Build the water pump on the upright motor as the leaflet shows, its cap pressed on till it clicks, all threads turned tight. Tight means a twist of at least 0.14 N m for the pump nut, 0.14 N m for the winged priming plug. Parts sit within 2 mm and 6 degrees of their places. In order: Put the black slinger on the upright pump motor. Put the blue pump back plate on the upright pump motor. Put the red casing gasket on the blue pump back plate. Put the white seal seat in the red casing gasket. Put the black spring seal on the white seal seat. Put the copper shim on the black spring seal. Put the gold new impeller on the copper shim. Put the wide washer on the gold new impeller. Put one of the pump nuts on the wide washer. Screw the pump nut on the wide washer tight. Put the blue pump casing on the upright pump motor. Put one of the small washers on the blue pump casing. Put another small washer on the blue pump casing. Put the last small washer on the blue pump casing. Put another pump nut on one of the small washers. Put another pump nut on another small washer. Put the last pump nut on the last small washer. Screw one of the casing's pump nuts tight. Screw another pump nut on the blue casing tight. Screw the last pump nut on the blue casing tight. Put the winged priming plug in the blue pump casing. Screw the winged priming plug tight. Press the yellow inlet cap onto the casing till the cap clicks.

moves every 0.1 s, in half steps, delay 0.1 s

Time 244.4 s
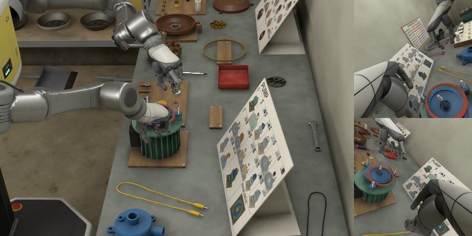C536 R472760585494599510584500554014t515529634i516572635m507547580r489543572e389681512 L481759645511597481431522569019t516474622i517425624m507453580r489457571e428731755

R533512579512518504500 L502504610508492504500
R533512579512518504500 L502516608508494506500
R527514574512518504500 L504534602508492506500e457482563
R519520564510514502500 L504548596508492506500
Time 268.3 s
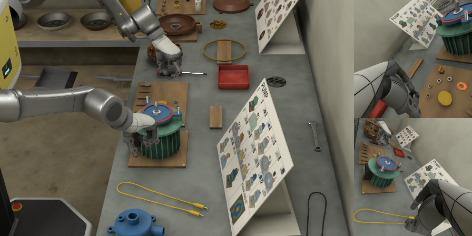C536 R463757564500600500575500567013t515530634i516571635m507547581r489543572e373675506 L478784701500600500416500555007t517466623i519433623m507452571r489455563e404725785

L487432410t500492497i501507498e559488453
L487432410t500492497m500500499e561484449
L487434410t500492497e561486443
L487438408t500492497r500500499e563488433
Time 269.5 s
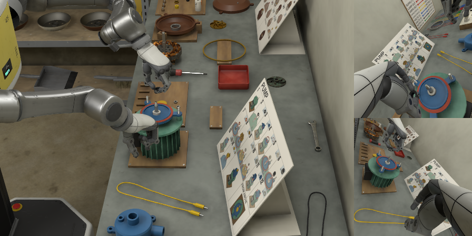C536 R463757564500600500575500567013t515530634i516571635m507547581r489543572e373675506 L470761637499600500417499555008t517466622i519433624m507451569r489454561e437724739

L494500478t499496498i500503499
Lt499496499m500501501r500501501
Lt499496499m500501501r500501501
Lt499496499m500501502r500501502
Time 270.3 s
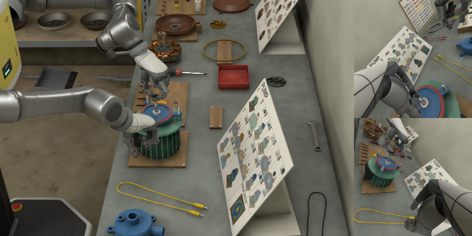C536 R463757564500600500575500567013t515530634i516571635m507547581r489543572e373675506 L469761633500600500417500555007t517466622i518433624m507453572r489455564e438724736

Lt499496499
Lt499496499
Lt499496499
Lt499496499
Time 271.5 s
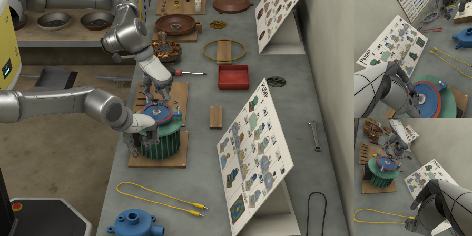C536 R463757564500600500575500567013t515530634i516571635m507547581r489543572e373675506 L469766633489599509417486554008t517467622i518433624m507453572r489455564e439723731

L500502502t499496499
L498500502t499496499
L496500502t499496498
Lt499496498
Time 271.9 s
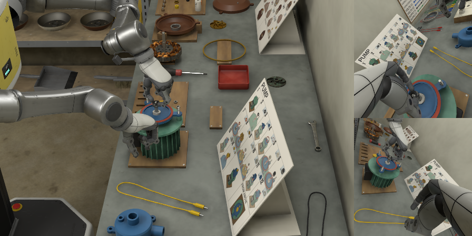C536 R463757564500600500575500567013t515530634i516571635m507547581r489543572e373675506 L469767633489599509417486554008t517467622i518433624m507453572r489455564e439723731

L498502502t499496499
L498508502t499496499
L498516502t499496499
L498524502t499496499
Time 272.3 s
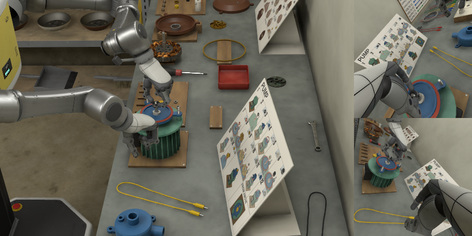C536 R463757564500600500575500567013t515530634i516571635m507547581r489543572e373675506 L469769633489599509417486554007t517466622i518433624m507453572r489455564e439725731

L498526502t499496499
L498522502t499496499
L498514502t499498499i500501499
Lt500501500i500501500
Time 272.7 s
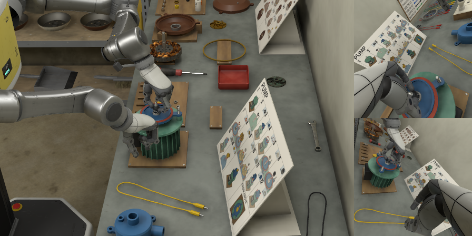C536 R463757564500600500575500567013t515530634i516571635m507547581r489543572e373675506 L469773633489599509417486555007t517466622i518433624m507453572r489455564e438728731

Li500499500
L498502504
Lt500501500i500499500
Lt500502500i500499500
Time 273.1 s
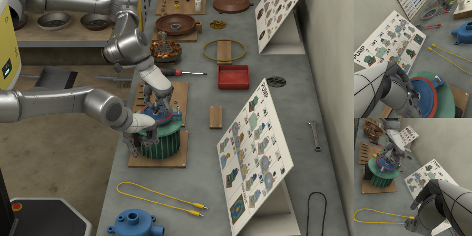C536 R463757564500600500575500567013t515530634i516571635m507547581r489543572e373675506 L469774633489599509417486555010t517468622i518431624m507453572r489455564e438728731

Lt499506500i499495500
Lt499507500i499493500m500500503r500501504
Lt499504500i499495500m500499505r500501505
Lt500501500m500499507r500501505
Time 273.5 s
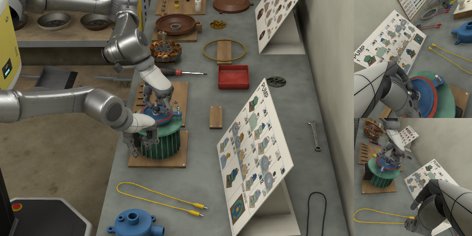C536 R463757564500600500575500567013t515530634i516571635m507547581r489543572e373675506 L469774634489599509417486554019t516474622i517425624m507453573r489456567e438728731

Lm500499507r500501503
Li500501500m500500506r500501502
Lm500501504
Lm500501501r500500501
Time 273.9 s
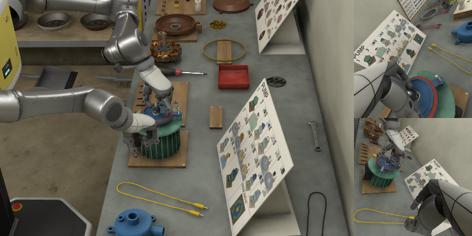C536 R463757564500600500575500567013t515530634i516571635m507547581r489543572e373675506 L469774633489599509417486555018t516474622i517425624m507453582r489457571e438728731

Lm500501499
L498490502
L498476502
L498456502
L498440502
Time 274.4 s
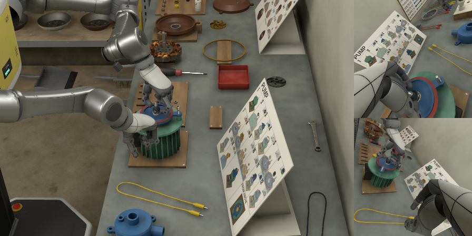C536 R463757564500600500575500567013t515530634i516571635m507547581r489543572e373675506 L469770634489599509417486554018t516474622i517426624m507453581r489457571e439726731

L494438516500502500500e506458512
L491452540498506498500
L489470570498510498500
L486484594496514498500
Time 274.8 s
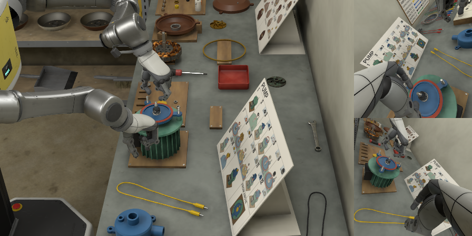C536 R463757564500600500575500567013t515530634i516571635m507547581r489543572e373675506 L468760639491599508419488557018t516474622i517426624m507453581r489457571e438719740

L482496606496516498500
L482504608496516498500
L484522598498516498500
L485548586496518496500
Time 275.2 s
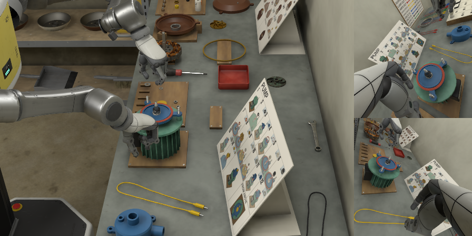C536 R463757564500600500575500567013t515530634i516571635m507547581r489543572e372675506 L465761662494600506426492567018t516474622i517426624m507453581r489457571e427720762

L487574570496520496500
L491590554496520498500e449538551
L493598540496518498500e457542535
L493600536496516498500e458544529
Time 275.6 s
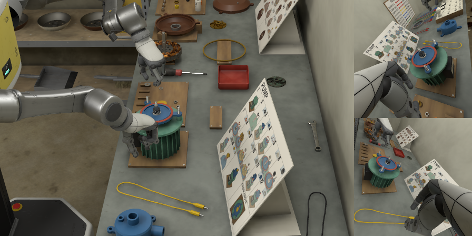C536 R463757564500600500575500567013t515530634i516571635m507547581r489543572e372675506 L463776673497600504435495576018t516474622i517426624m507453581r489457571e415728774

L491598536496516496500
L493594536496516496500
L492580530496512498500
L496556520496508498500
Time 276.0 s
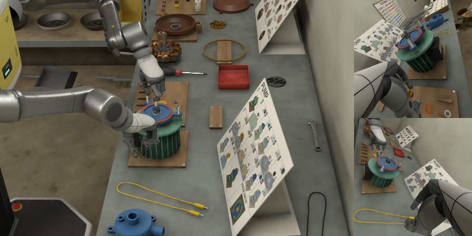C536 R463757564500600500575500567013t515530634i516571635m507547581r489543572e373675506 L462797680499600502445498583018t516474622i517426624m507453581r489457571e407736778

L496532510
L498512504
L498502502500502500500
hold
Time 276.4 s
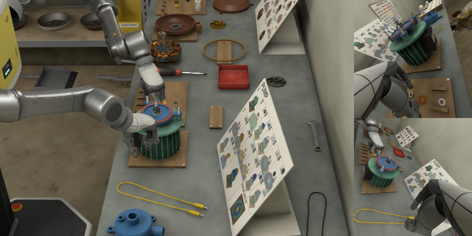C536 R463757564500600500575500567013t515530634i516571635m507547581r489543572e373675506 L462803682500600500447500585018t516474622i517426624m507453581r489457571e406738779

L498498500500500500500
hold
hold
L498510500
L498524500
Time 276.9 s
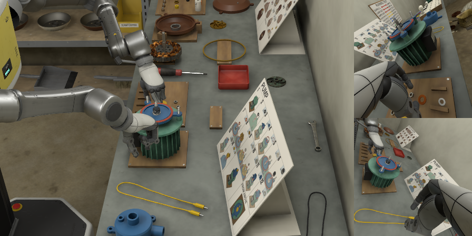C536 R463757564500600500575500567013t515530634i516571635m507547581r489543572e373675506 L462803682500600500447500585018t516474622i517426624m507453581r489457571e406738779

L496534500
L496536500
L498532502
L498524500
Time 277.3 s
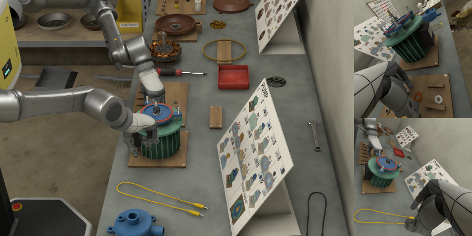C536 R463757564500600500575500567013t515530634i516571635m507547581r489543572e373675506 L462811682500600500447500585018t516474622i517426624m507453581r489457571e405743777

hold
L498502502
Lt500498500i500501500
Lt501495500i501505500
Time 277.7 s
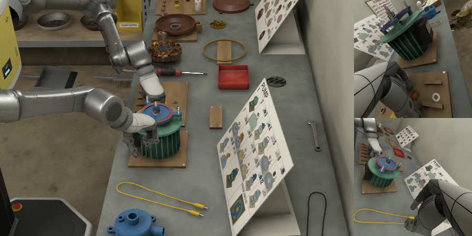C536 R463757564500600500575500567013t515530634i516571635m507547581r489543572e373675506 L462812682500600500447500585018t516473622i517426623m507453581r489457571e404744777

hold
Lt501495500i501505500
Lt501495500i500504500
Lt501495500i500504500
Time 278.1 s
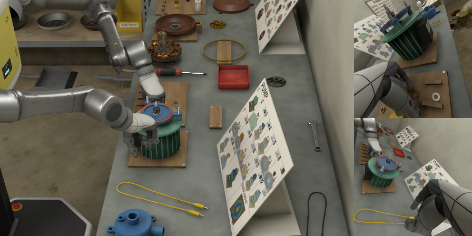C536 R463757564500600500575500567013t515530634i516571635m507547581r489543572e373675506 L462813682500600500447500585009t517467622i518431623m507453581r489457571e404744777

Lt501495500i500504500
Lt500499500i500500501
Lt500497499i500503499m500500498r500500499
Lt500495498i501505498m500500496r500500497
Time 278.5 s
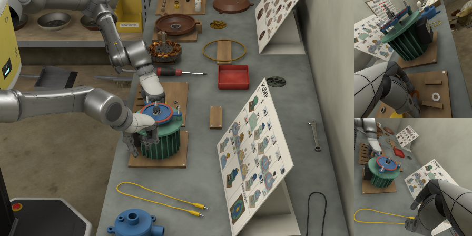C536 R463757564500600500575500567013t515530634i516571635m507547581r489543572e373675506 L462812682500600500447500585006t517465622i518432624m507453579r489457571e404744777

Lt500495498
Lt500494498i501506498m500500496r500500497
Lm500500497r500500497
Lm500500497r500500497
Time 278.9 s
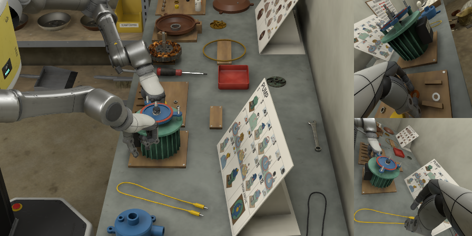C536 R463757564500600500575500567013t515530634i516571635m507547581r489543572e373675506 L462812682500600500447500585006t517466622i518432624m507453575r489457567e404744777

Lm500500497r500500497
hold
L498494500m500500497r500499497
L498486500
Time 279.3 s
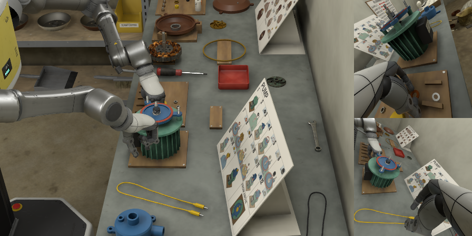C536 R463757564500600500575500567013t515530634i516571635m507547581r489543572e373675506 L462812682500600500447500585006t517465622i518432624m507453571r489456563e404744777

L500480500
L500478502t500494498m500499498r500499499
L498470500
L498462498
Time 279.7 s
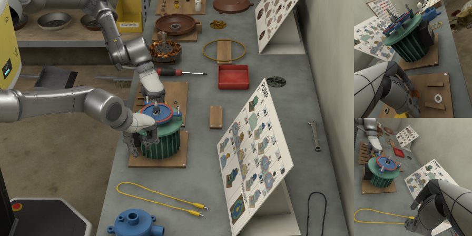C536 R463757564500600500575500567013t515530634i516571635m507547581r489543572e373675506 L462808682500600500447500585007t517465622i518432624m507452569r489455562e405741778

L498454494500496500500t500494498m500499499r500499499
L500446490500494500500
L502428480500490500500
L504412472500486500500
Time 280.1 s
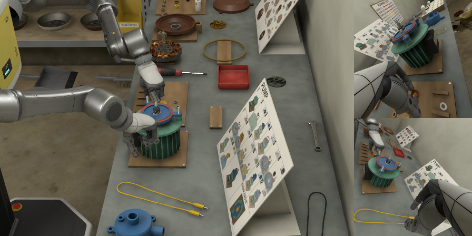C536 R463757564500600500575500567013t515530634i516571635m507547581r489543572e373675506 L462796679500600500444500583007t517465622i518432624m507451568r489454561e407737778

L503402468500484500500e536462483
L503398466500484500500
L503396464500482500500
L503398460500482500500
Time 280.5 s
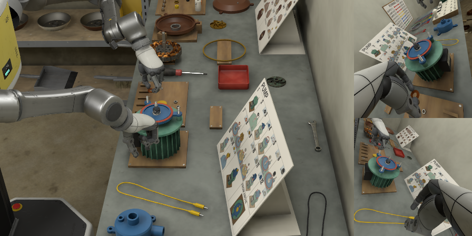C536 R463757564500600500575500567013t515530634i516571635m507547581r489543572e373676506 L464772671500600500432500574007t517465622i518432624m507451568r489454561e415729774

L507412444500480500500
L511432424500480500500
L515462408500482500500
L514486398500484500500
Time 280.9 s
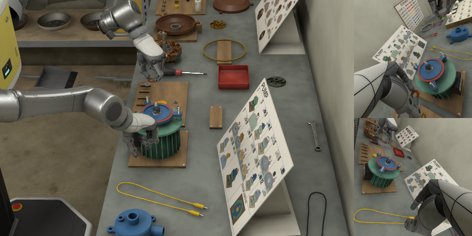C536 R463757564500600500575500567013t515530634i516571635m507547581r489543572e373675506 L466761657500600500424500565007t517465622i518432624m507451568r489454561e427725760

L514500396500484500500e554510391
L512504402500484498500
L509504426500488498500
L503502454500492498500
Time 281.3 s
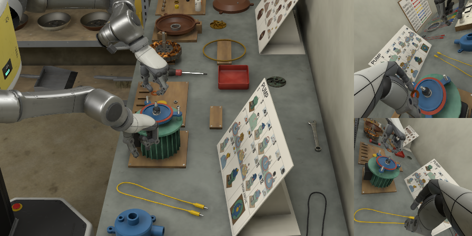C536 R463757564500600500575500567013t515530634i516571635m507547581r489543572e372675506 L469762637499600500417499556007t517465622i518432624m507451568r489454561e436727739

L502500480
hold
hold
hold
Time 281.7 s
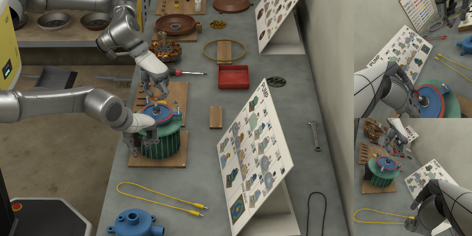C536 R463757564500600500575500567013t515530634i516571635m507547581r489543572e372675506 L470762634500600500416500555007t517465622i518432624m507451568r489454561e437727736

L496512502498500496500
L496524502496500496500
L496530502496502496500
L498526502
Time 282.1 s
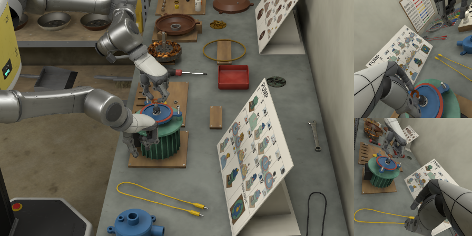C536 R463757564500600500575500567013t515530634i516571635m507547581r489543572e372675506 L469766634502600498417503555007t517465622i518432624m507451568r489454561e436731737

L498516502
L500504502
L498500504
hold
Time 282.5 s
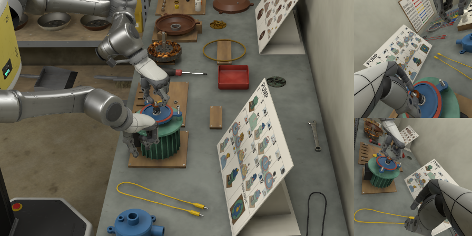C536 R463757564500600500575500567013t515530634i516571635m507547581r489543572e372675506 L469768634503600498417503555007t517465622i518433624m507451568r489454561e435733737

L496500502
L498502500
L498506500
L498510502
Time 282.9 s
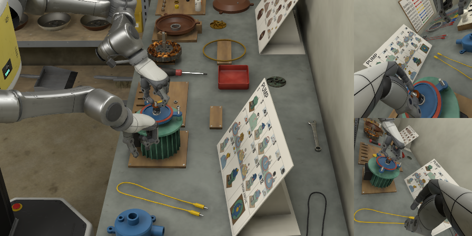C536 R463757564500600500575500567013t515530634i516571635m507547581r489543572e372675506 L469769634503600498417503555007t517465622i518433624m507451568r489454561e435734737

L498512502
L498512502t500496499i501505498
L498506502t500499500i500502500
L498502502t500501500i500499500
